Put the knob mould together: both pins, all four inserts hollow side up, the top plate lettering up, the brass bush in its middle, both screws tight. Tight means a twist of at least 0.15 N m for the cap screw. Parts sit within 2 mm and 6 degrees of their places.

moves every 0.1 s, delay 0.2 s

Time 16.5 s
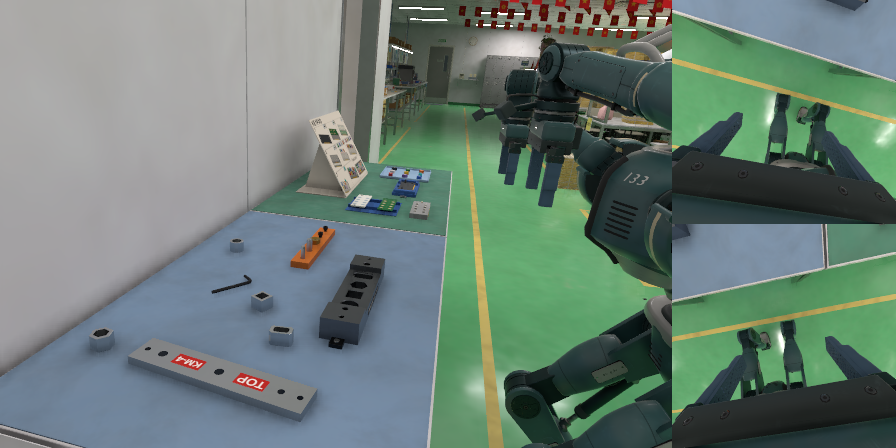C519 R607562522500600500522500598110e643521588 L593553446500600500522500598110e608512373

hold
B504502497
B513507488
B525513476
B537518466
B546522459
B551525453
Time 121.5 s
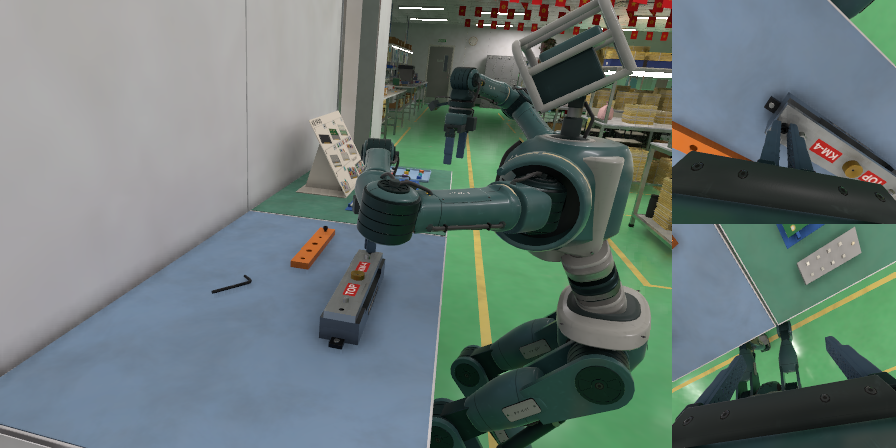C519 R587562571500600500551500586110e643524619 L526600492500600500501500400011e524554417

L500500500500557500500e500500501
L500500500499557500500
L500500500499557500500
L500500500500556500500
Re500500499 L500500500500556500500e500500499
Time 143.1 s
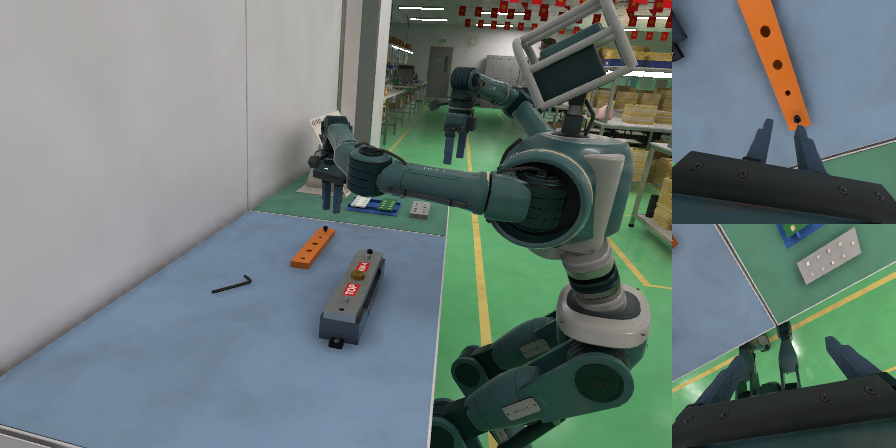C519 R587562571500600500551500586110e643524620 L503596548501600499431501573031e520552475

L498520505
L500512501
L500504500
hold
hold
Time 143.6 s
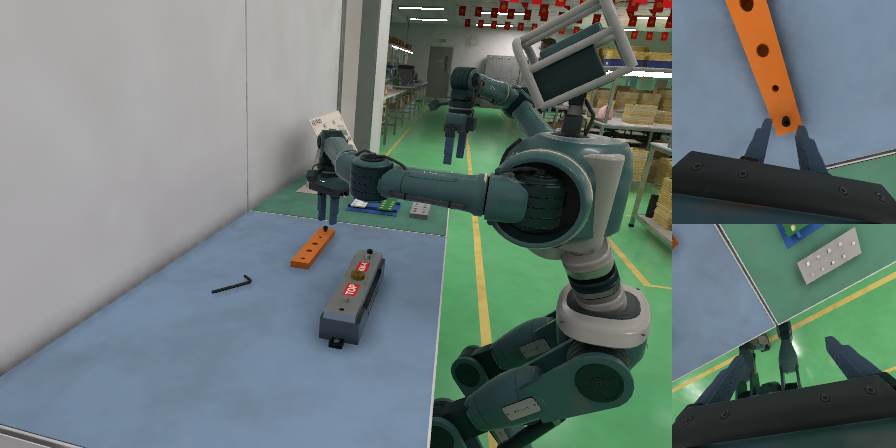C519 R587562571500600500551500586110e643524620 L502606553500600500430500571034e522557480

L500500500
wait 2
L499505500
L499510500500499500500
L499510500
L499508501500499500466
L499505501
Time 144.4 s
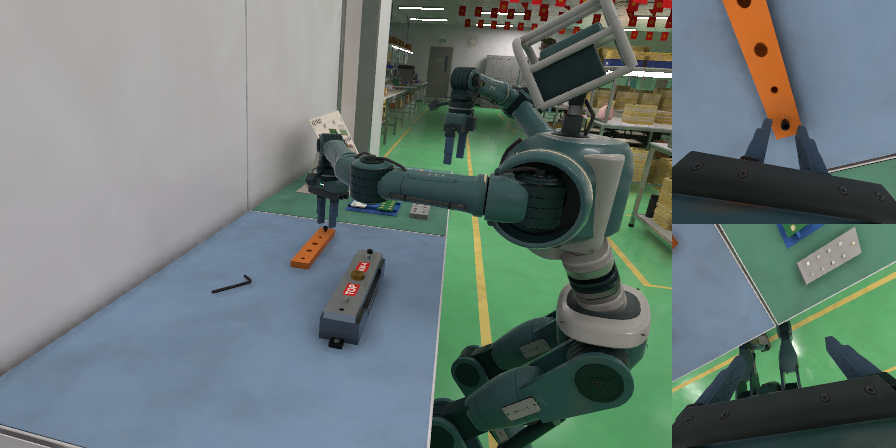C519 R587562571500600500551500586110e643524620 L501608553500600500429500571034e522558480

L500502500
hold
hold
L500501500
hold
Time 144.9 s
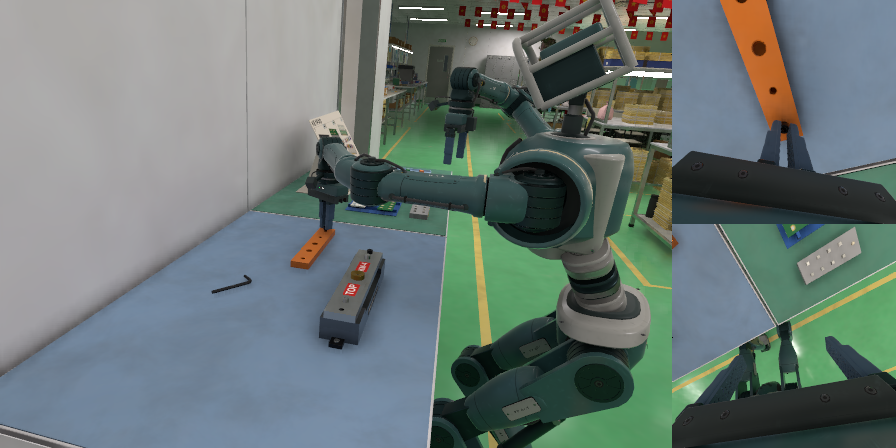C519 R587562571500600500551500586110e643524620 L501610553500600500429500570011e522559480

L500499500
L500488500
L500475499
L501469495
L501469490
L502473484
L502478478500499500500
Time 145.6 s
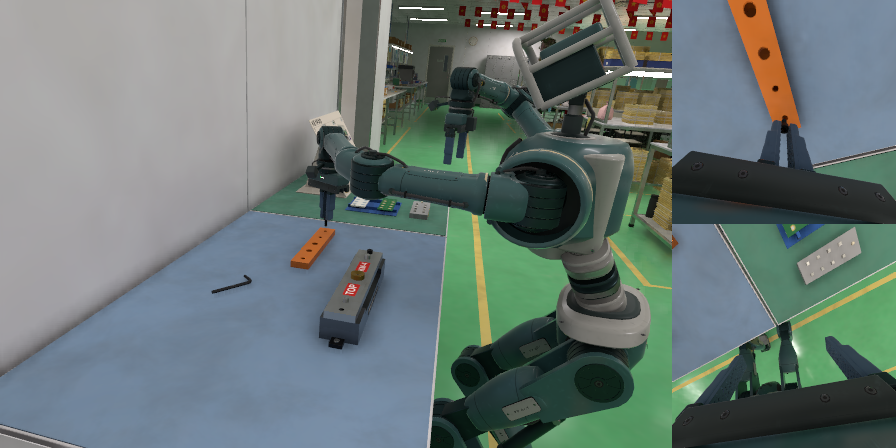C519 R587562571500600500551500586110e643524620 L501601552500600500429500570011e522554480

L502485475500493499500
L502491477500485499500
L502496481500472500500
L502498483500460500500
L503500474500452500500
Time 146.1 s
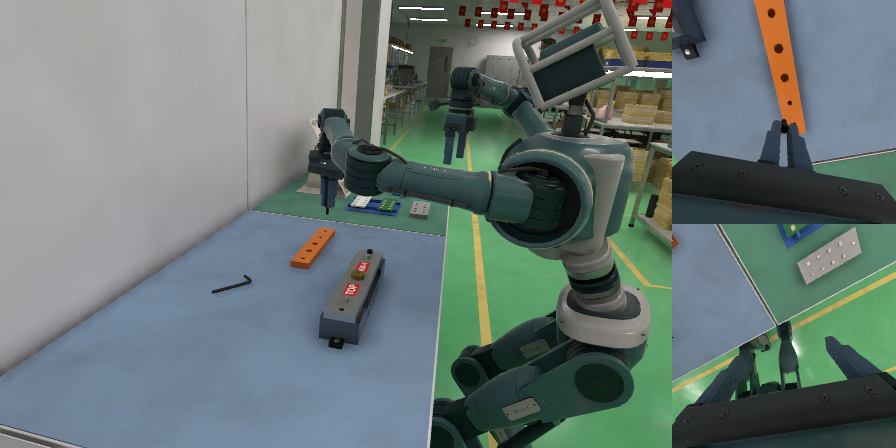C519 R587562571500600500551500586110e643524620 L502590539500600500418500557011e518550466

L504500461500449500500
L505500452500448500500e500499450
L506500448500448500500e503501449
L506500447500448499500e507503448
L506500446500448499500e511501449
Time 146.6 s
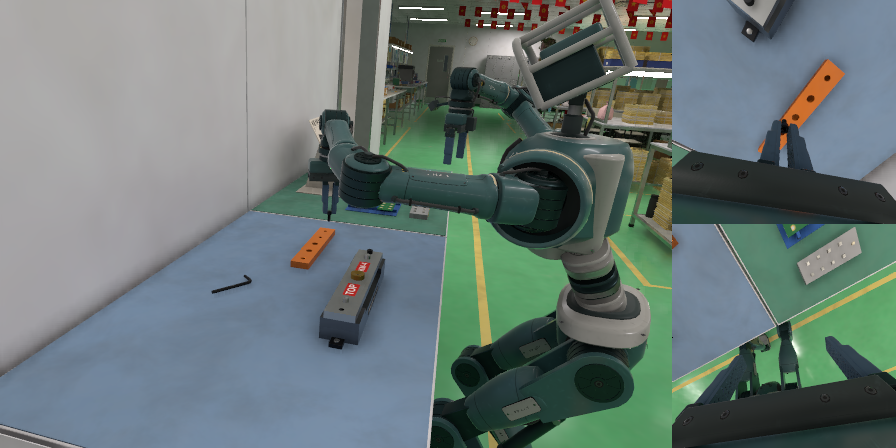C519 R587562571500600500551500586110e643524620 L503590522499600500403499477011e517551449

L506500446500448500500
L506500447500448500500
R500500500 L505500447500448499500
L505500446500448499500
L506500446499448500500
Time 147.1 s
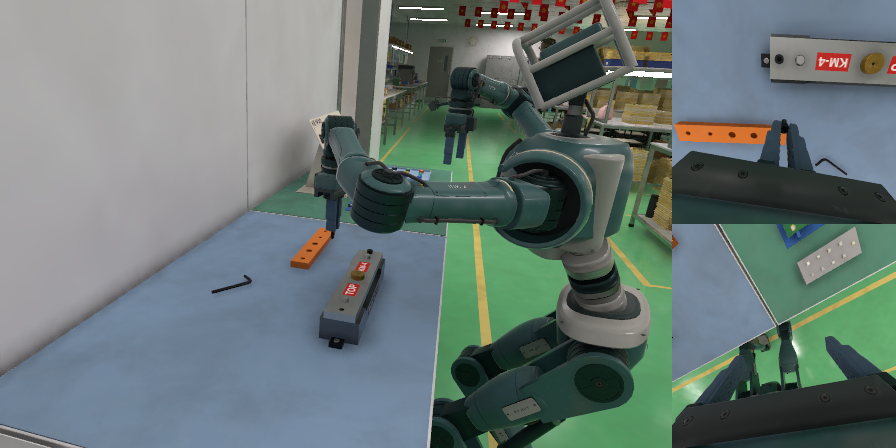C519 R587562571500600500551500586110e643524620 L505590493499600501466500406011e523552421

L506500446499448500500
L506500447500448500500
L506500447500448500500
L505500447500449499500
L505499447500449499500
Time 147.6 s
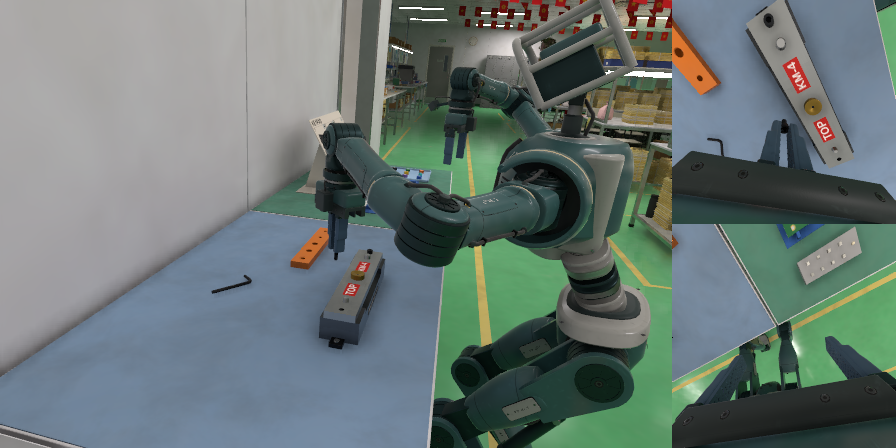C519 R587562571500600500551500586110e643524620 L507590463499600501561501421011e539554396

L506499448499450500500
L506500453499454500500
L504502466500465500500
Re499500500 L502504480500477500500e514504494
L501510489499489500500
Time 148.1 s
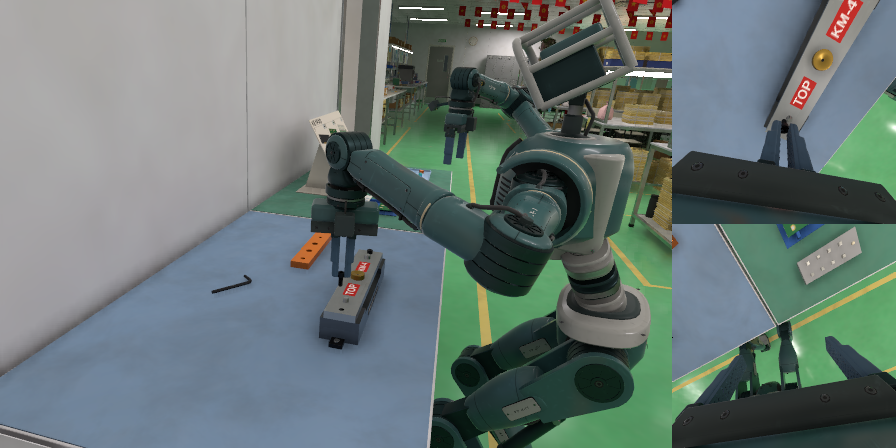C519 R587562571500600500551500586110e643524620 L509590434500600500600500504011e559555381

L500515494
L500511497
L500504499500500500500
hold
hold
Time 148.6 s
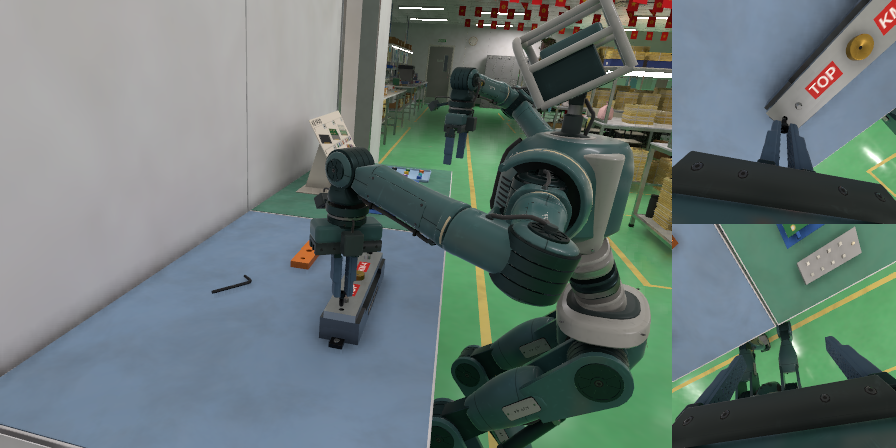C519 R587562571500600500551500586110e643524620 L509595427500600500597500526011e564556379

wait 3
L500501501
L500503501
L501504501
L501505501
L500506500
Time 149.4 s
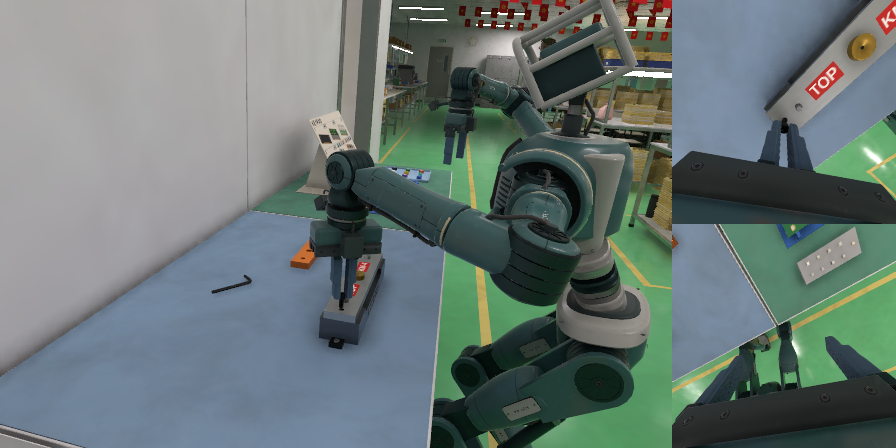C519 R587562571500600500551500586110e643524620 L509596428500600500597500526011e564556379

L500506500
L500505500
L500505500
L500505500
L500505500
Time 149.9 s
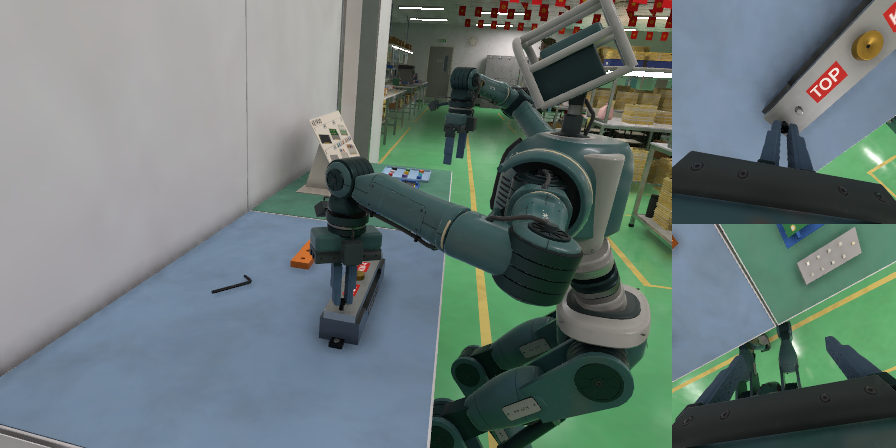C519 R587562571500600500551500586110e643524620 L509599428500600500597500526011e565556379

L500504500
hold
hold
L499504500500524500500
L499504500500549500500
L499504500500557500500
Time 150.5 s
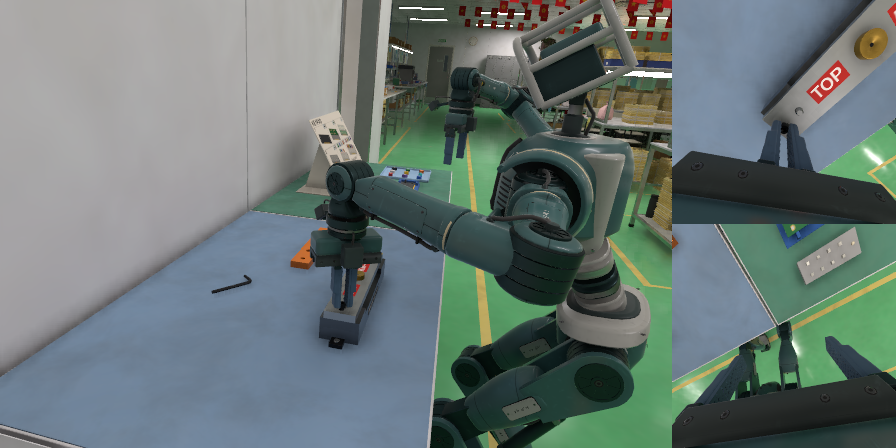C519 R587562571500600500551500586110e643524620 L509600428500600500598500521011e565556378

L499504500500557499500e500502499
L499504500500557499500e500503499
L499504500500557500500e500501499
L499504501501558500500e500500499
L499504501500558499500e500500499
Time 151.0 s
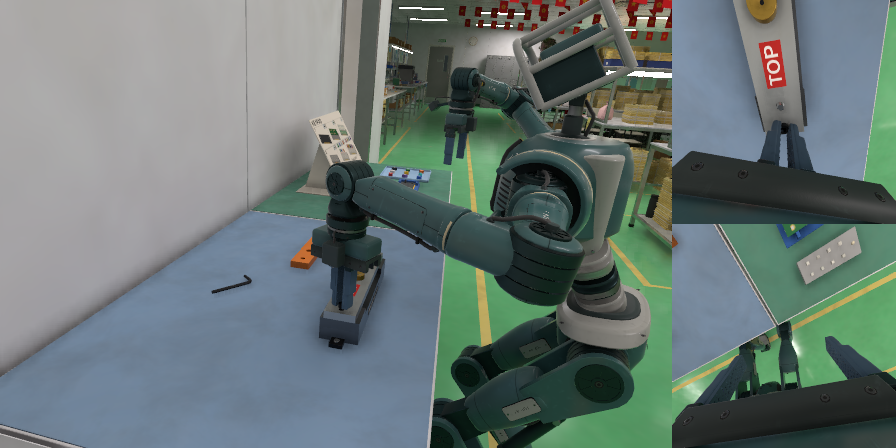C519 R587562571500600500551500586110e643524620 L509600428500600500573500432011e565556378

L499504501500557499500e499500500
L499504501500557499500e500500500
L499504501501558500500e500501500
L500504501501558500500e501501500
L500504501500558499500e500500500
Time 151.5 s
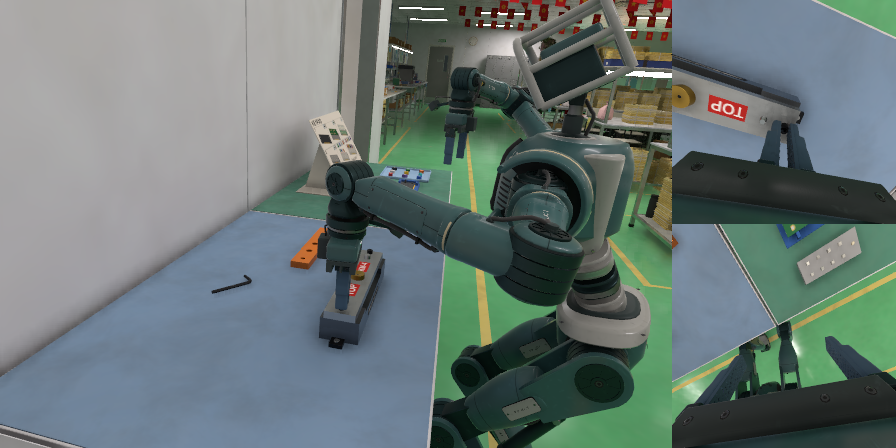C519 R587562571500600500551500586110e643524620 L509600428500600500474500403011e565556378

L500504501500558499500e499500500
L500504501501557499500e500500500
L500504501501557499500e500500500
L500504500500558499500e500500500
L500504500500558499500e500500500
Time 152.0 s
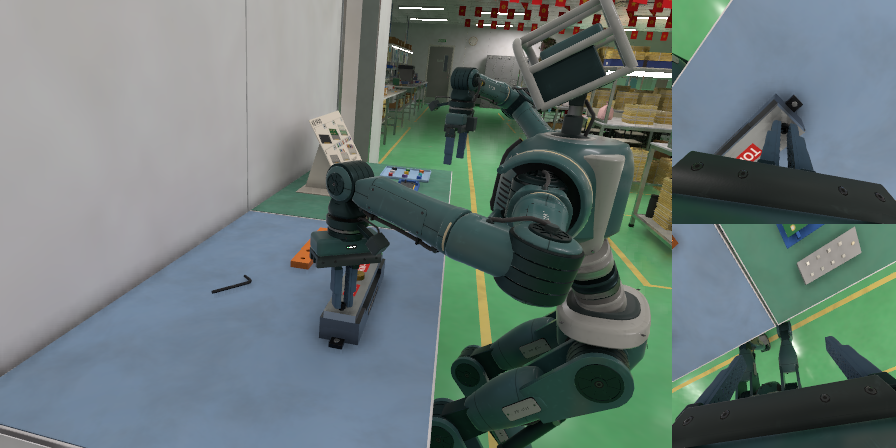C519 R587562571500600500551500586110e643524620 L509600428500600500402500479011e565556378

L500504500500558499500e500500500
L500504500500558499500e500500500
L500504500500557499500e499500500
L500504500500557499500e499500500
L500504500500558499500e499500500
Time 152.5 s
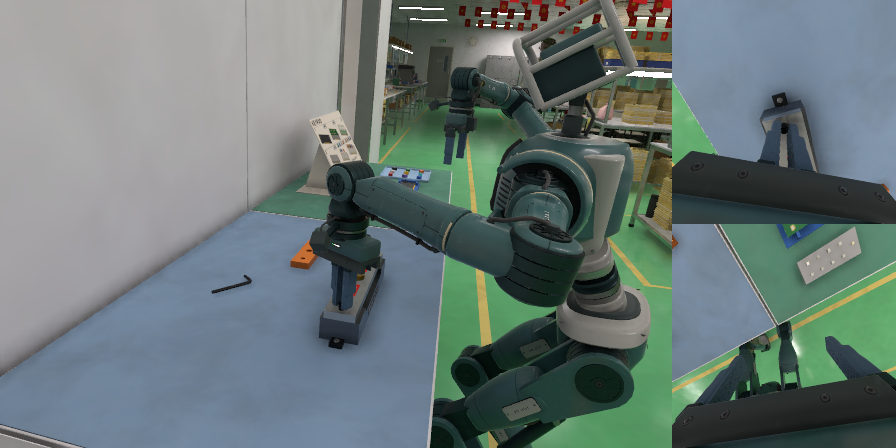C519 R587562571500600500551500586110e643524620 L509600428500600500437500577011e565556378

L500504500500554499510e499500500
L500503500500533499509e499500500
L500504501500512499500
hold
L500499500500496500500
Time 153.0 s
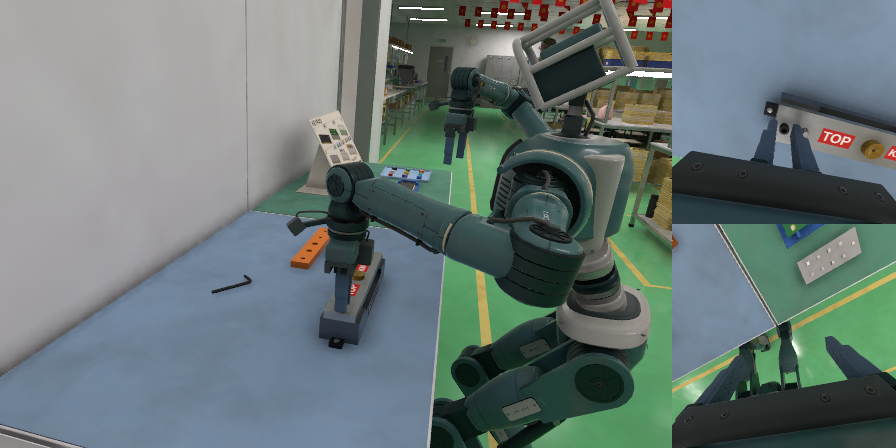C519 R587562571500600500551500586110e643524620 L509601428500600500524500597020e565557378

L500498500500475500500
L500498500500454501500
L499499500500445501500
Re500499500 L500500500500443500500e499503500
L500500500500443500500
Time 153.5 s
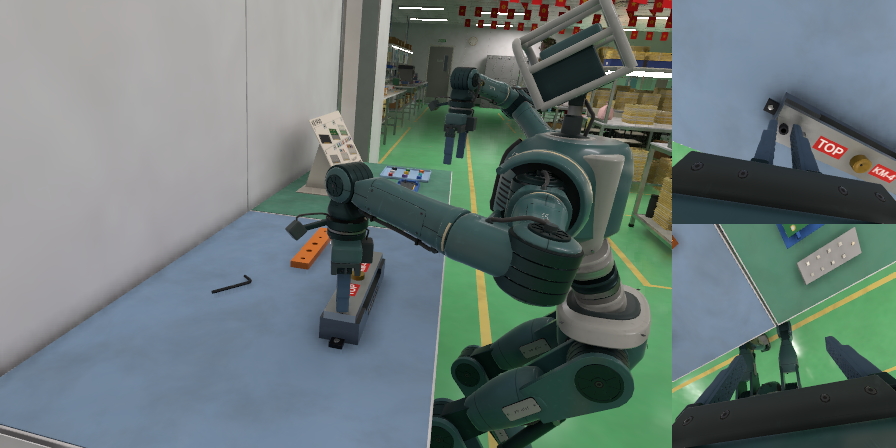C519 R587562571500600500551500586110e643524620 L509601428500600500490500599020e565556378

L499500500500443500500
L500500500500443500500
L500500500500444501500
L500500500500444501500
L500500500500443500500e500501499
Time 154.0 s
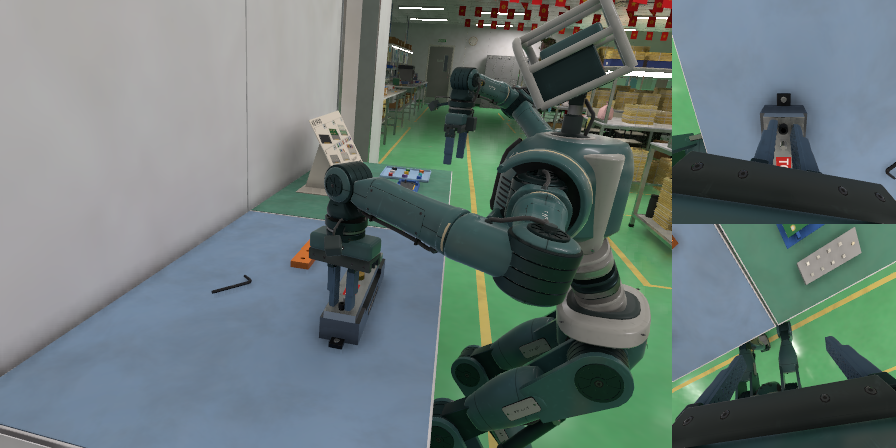C519 R587562571500600500551500586110e643524620 L509601428500600500407500537020e565556379

L500500500500443500500
L500500500500443500500
Re500500501 L500500500500443500500e500502500
L500500500500443500500
L500500500500443500500
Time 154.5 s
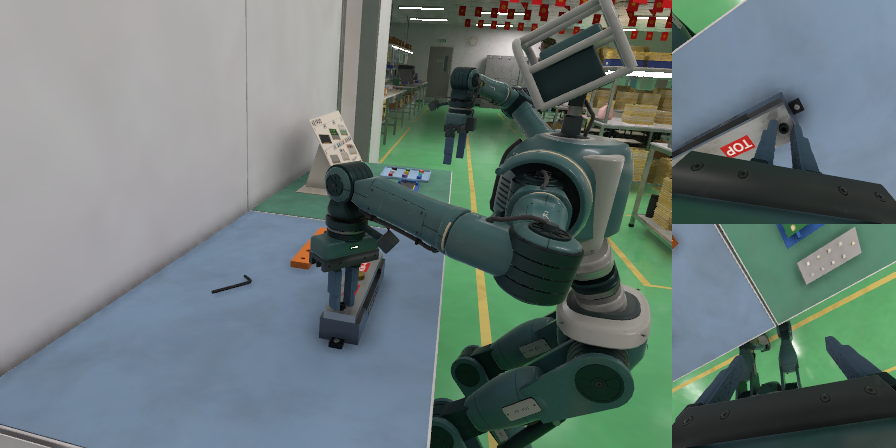C519 R587562571500600500551500586110e643524620 L509601428500600500424500435020e565556378

L501501500499443500500
L500500500499443500500
L500500500500443501500e500501499
L500500500500443501500
L500500500500444500500
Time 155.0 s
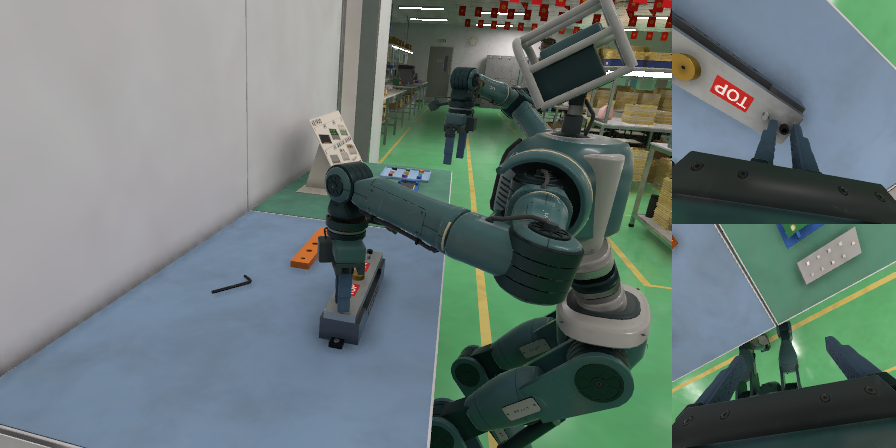C519 R587562571500600500551500586110e643524620 L509601428500600500523500403020e565556378

L500500500500444500500
L500500500500443500500e499501500
L500500500500443500500
L500500500500447500481
L500500500500467500500
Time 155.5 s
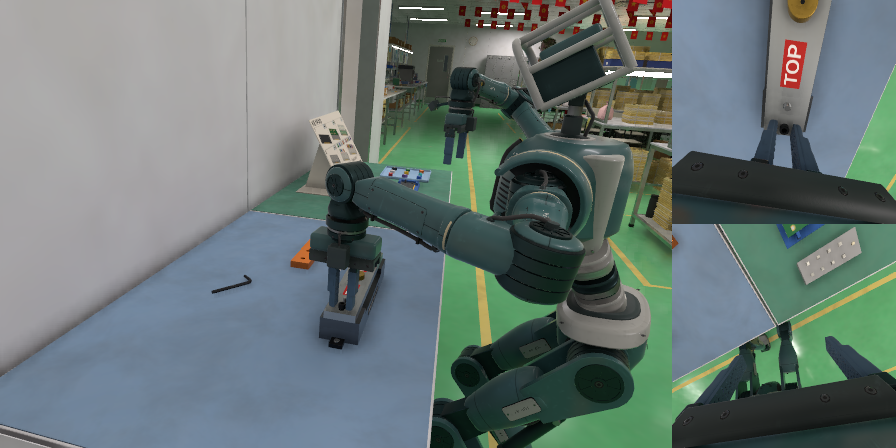C519 R587562571500600500551500586110e643524620 L509601428500600500597500475020e565556378

L500500500500489500500
hold
L500500500500500500500
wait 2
L500500500500524500500
Re500500501 L500500500500549500500e499503500
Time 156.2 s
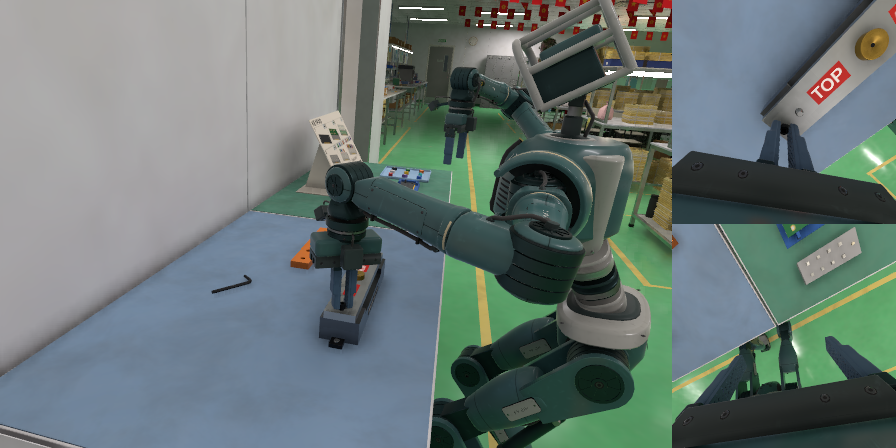C519 R587562571500600500551500586110e643525620 L509601428500600500597500526012e565556378

L500500500500556500500
L499500500500557500500
L499500500500557500500
L499500500500557500500
L499500500500557500500e499502500
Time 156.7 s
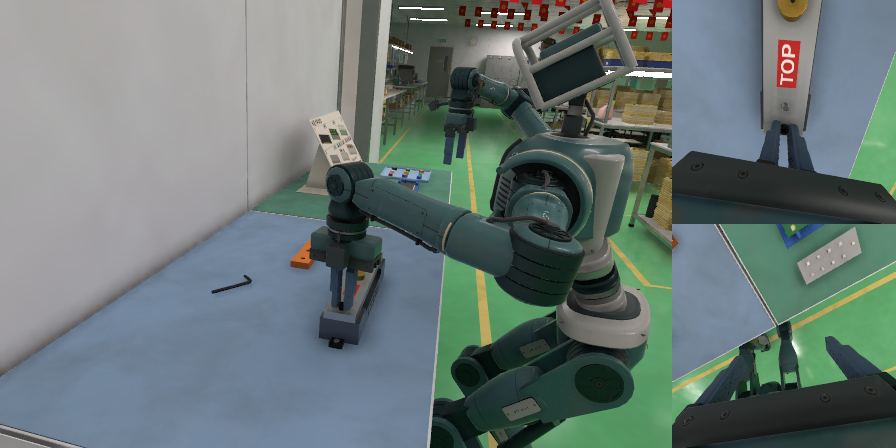C519 R587562571500600500551500586110e643524620 L509601428500600500586500449012e565556378

Re501497499 L499500500500557500500
L499500500500557500500e499501499
L499500500500556500500
L499500500500556500500
L499500500500557500500
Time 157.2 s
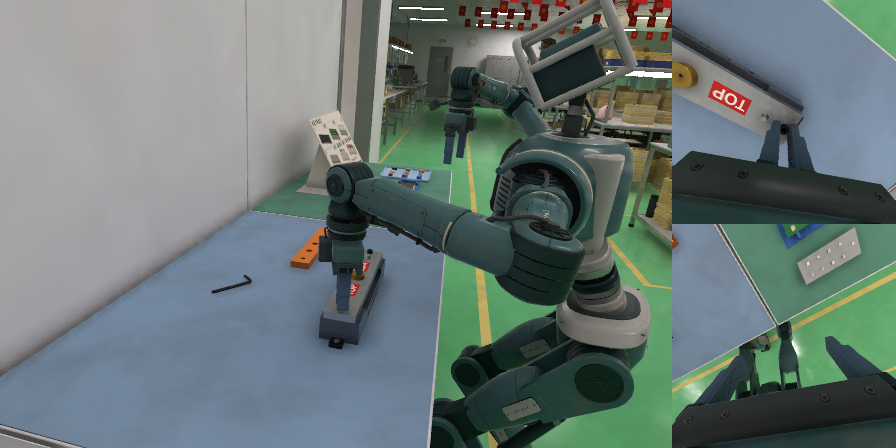C519 R587562571500600500551500586110e643524620 L509601428500600500494500400012e565556378

Re500500501 L499500500500557500500e499502500
L499500501500557500500
L499500501500557499500
L499500501501557499500
L500500501501557500500
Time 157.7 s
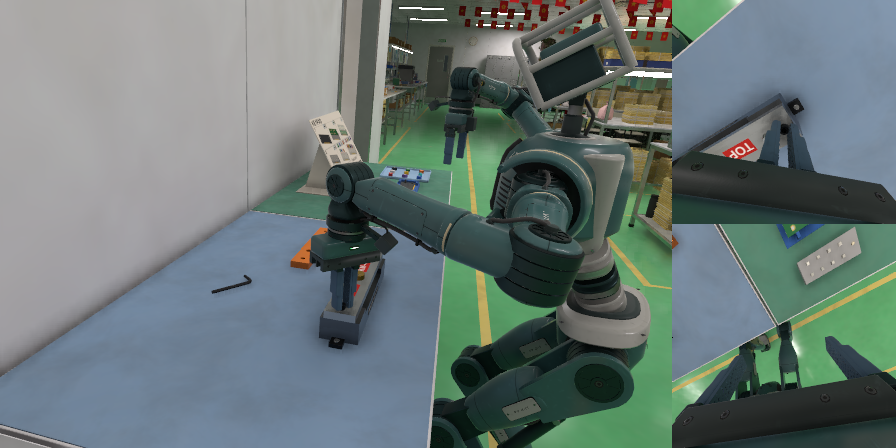C519 R587562571500600500551500586110e643524620 L509601428500600500409500459012e565556378

L500500501501557500500e500502499
L500500501500557500500
L500500501500557500500
L500500501500557499500
L500500501500557499500
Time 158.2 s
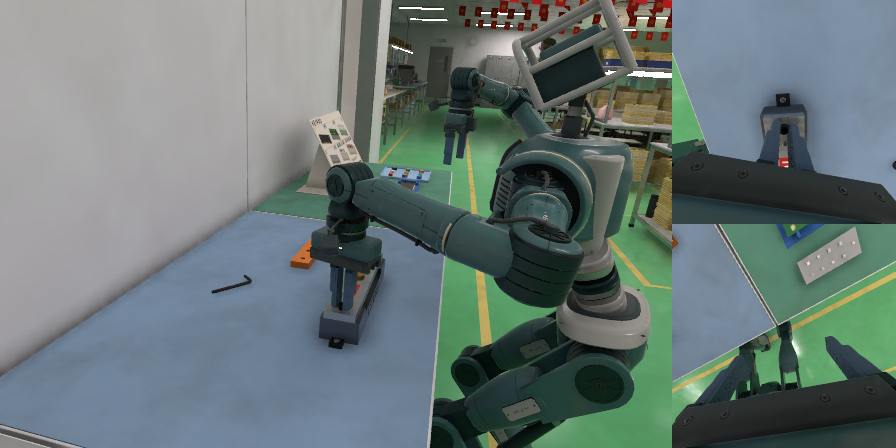C519 R587562571500600500551500586110e643524620 L509601428500600500421500562012e565557378

Re500500501 L500500501500557499500e499503500
L500500500500553500510
L500500500500533500507
L500500500500511499500
hold
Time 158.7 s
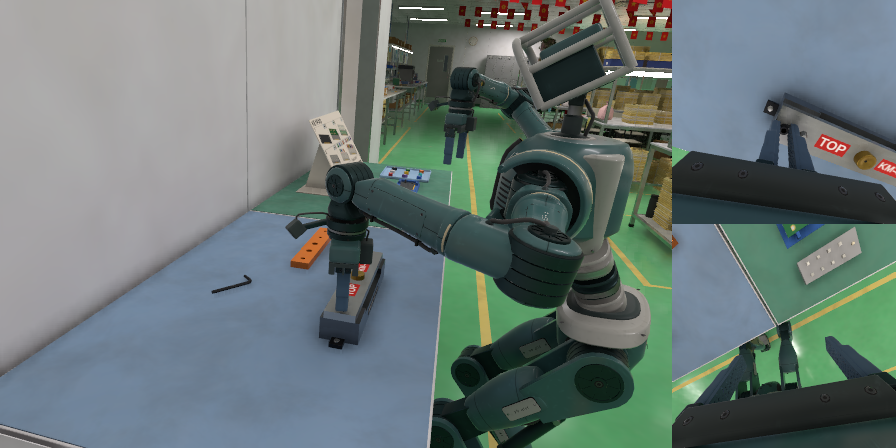C519 R587562571500600500551500586110e643524620 L509601428499600500517500599017e565557378

L500500500500496500500
L500499500500475500500
L500499500500454500500
L500499500500445500500
L500500500500443501500e500501499
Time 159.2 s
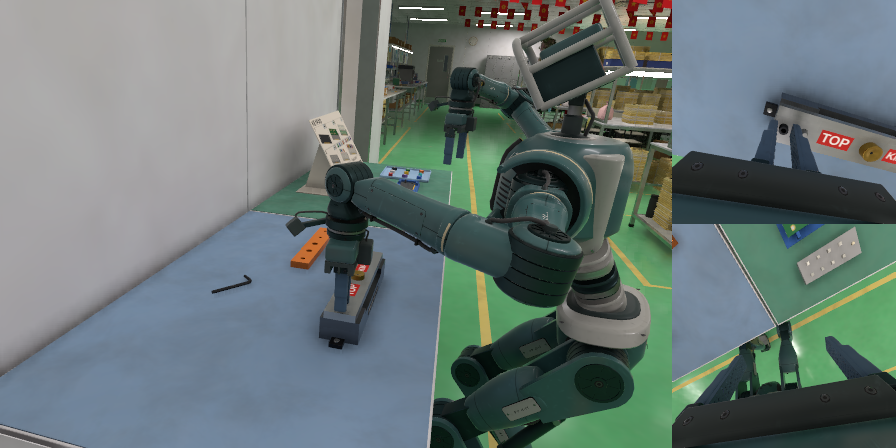C519 R587562571500600500551500586110e643524620 L509601428500600500510500599019e565556379

L500500500500443501500
L500500500500443500500
L500500500500443500500
Re500500501 L500500500500443500500e500502500
L501500500500443500500
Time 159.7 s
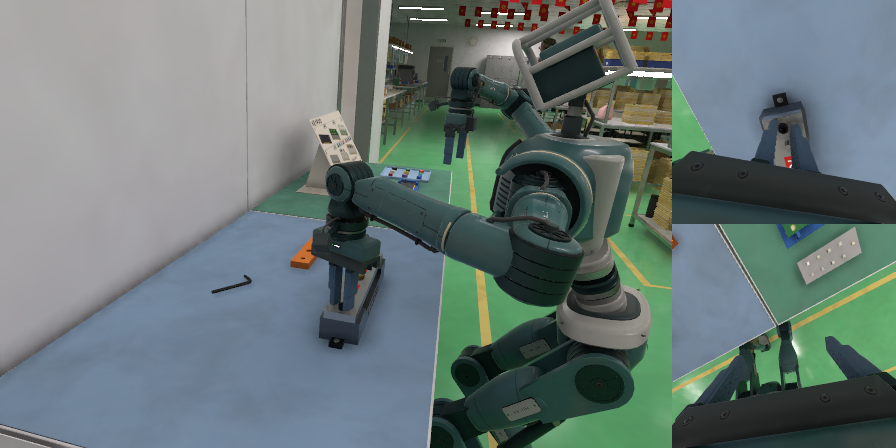C519 R587562571500600500551500586110e643525620 L509600428500600500417500556019e565556378

L500500500500443501500
L500500500500443500500
L500500500500443500500
L500500500500444500500e500501499
L500500500500444500500
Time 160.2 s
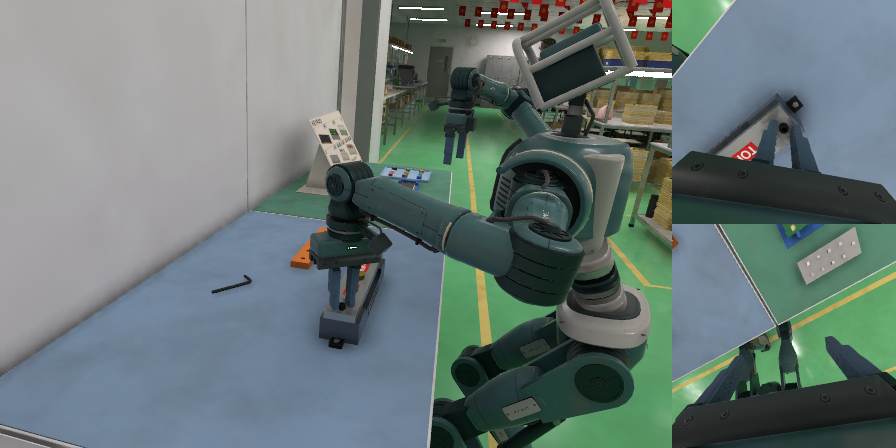C519 R587562571500600500551500586110e643524620 L509600428500600500412500452019e565556378

L500500500500443500500
Re500500501 L500500500499443500500e500502500
Re502497500 L500500500499443500500
L500500500500443501500
L500500500500443500500
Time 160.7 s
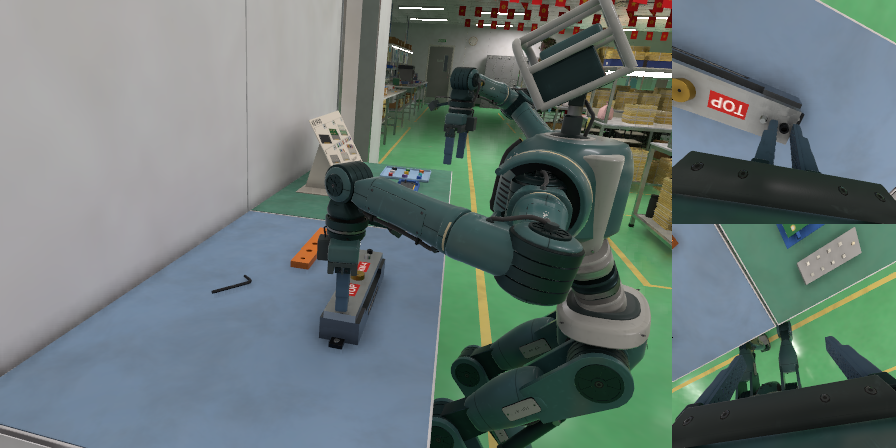C519 R587562571500600500551500586110e643525620 L509601428500600500501500400019e565556378

L500500500500443500500
L500500500500443500500
L500500500500443500500e500501499
L500500500500443500500
L500500500499447500481
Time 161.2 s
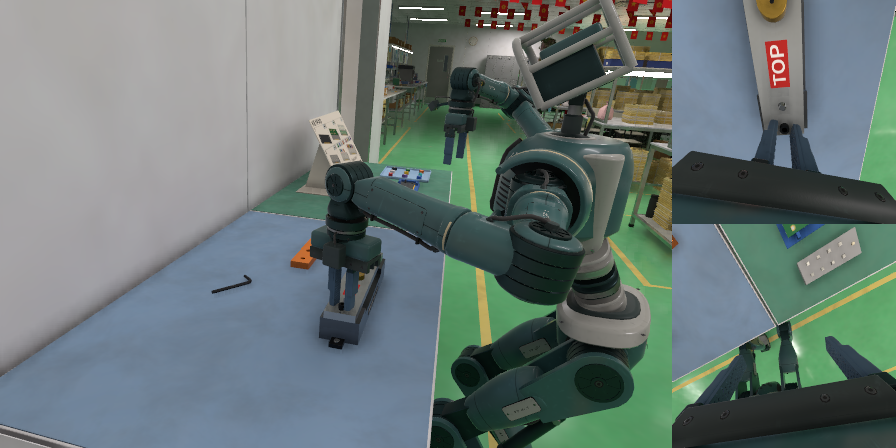C519 R587562571500600500551500586110e643524620 L509600428500600500589500455019e565556378

L500500500499468500500
L500500500500489500500
hold
hold
hold
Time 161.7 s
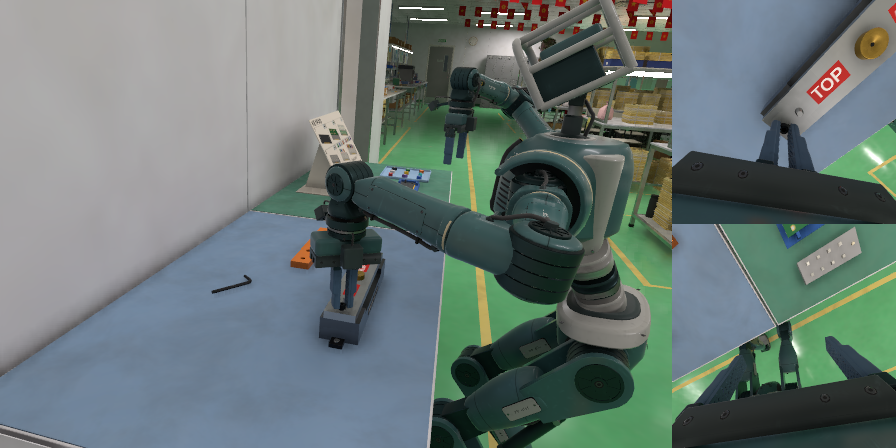C519 R587562571500600500551500586110e643524620 L509600428500600500597500526012e565556378

L500500500500525500500
Re500499500 L500500500500549500500e500503500
L500500500500556500500
L499500500500556500500
L499500500500557499500
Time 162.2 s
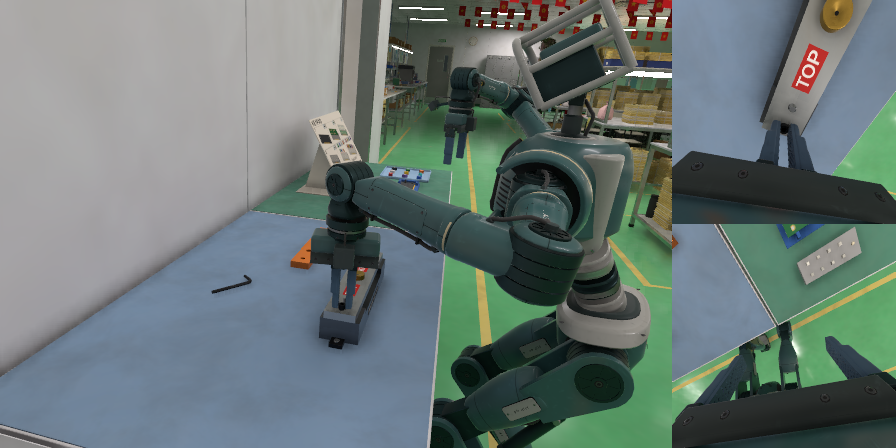C519 R587562571500600500551500586110e643524620 L509600428500600500598500479012e565556378

L499500500500557499500
L499500500500557500500e500502499
L499500500501557500500
L499500500501557500500
L499500500500557500500
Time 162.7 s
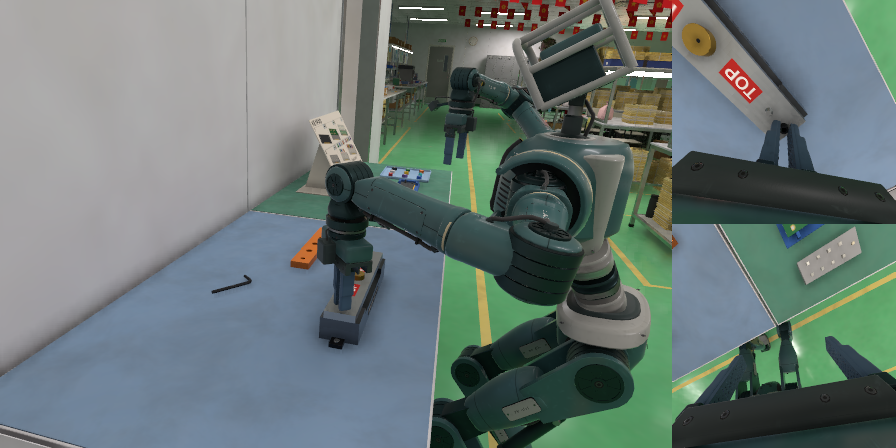C519 R587562571500600500551500586110e643524620 L509601428500600500526500404012e565556378

Re500500501 L499500500500557500500e500502500
L499500500501557500500
L499500500501557500500
L499500500501556500500
L499500500500556500500
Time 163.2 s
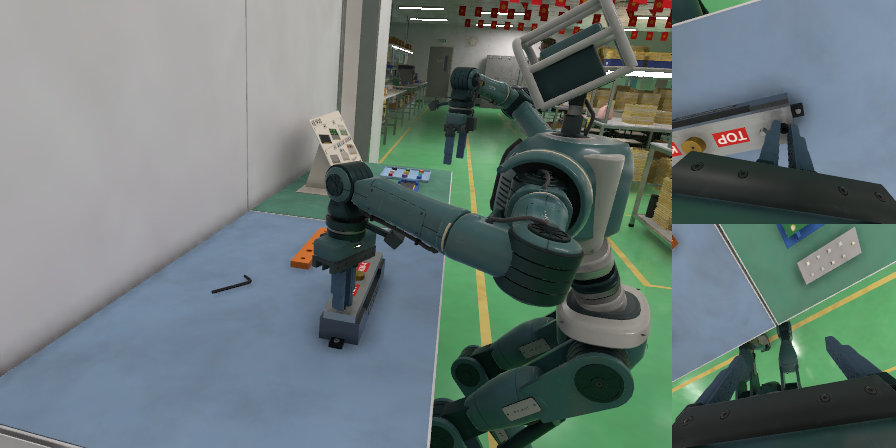C519 R587562571500600500551500586110e643524620 L509601428500600500427500432012e565556378

Re499500500 L499500500500557500500e500503500
L500500501500557500500
L500500501500557500500
L500500500501557499500
L500500500500557499500
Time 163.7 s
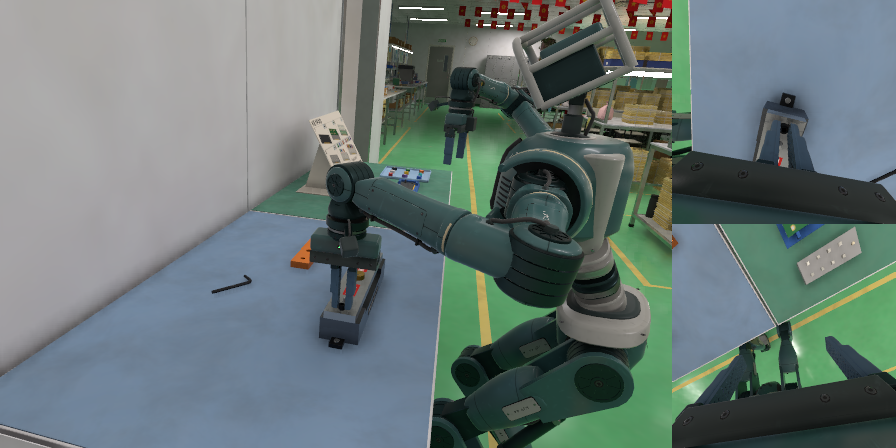C519 R587562571500600500551500586110e643524620 L509601428500600500406500533012e565557378

L500500500500557500500e499501499
L500500501500557500500
L500500500500557499500
L500500500500553499510
L500500500500533500507
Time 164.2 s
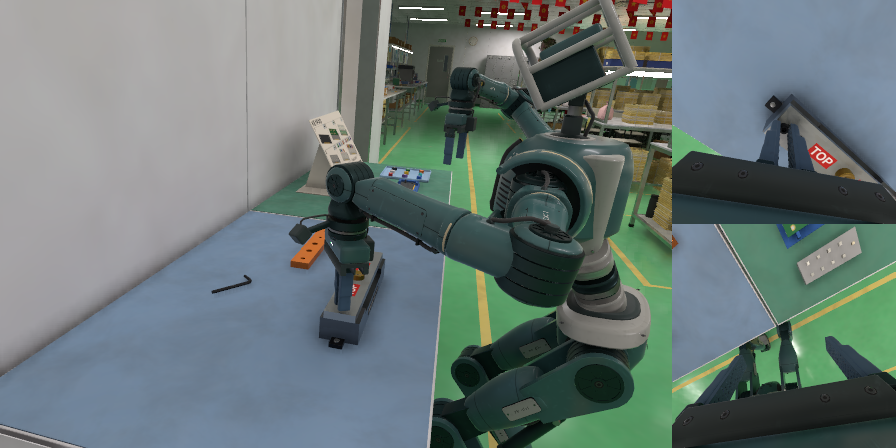C519 R587562571500600500551500586110e643524620 L509601428500600500486500599012e565556378

hold
L500500500
L500500500500496500500
Re500500501 L500499500500476500500e499504500
L500499500500454500500
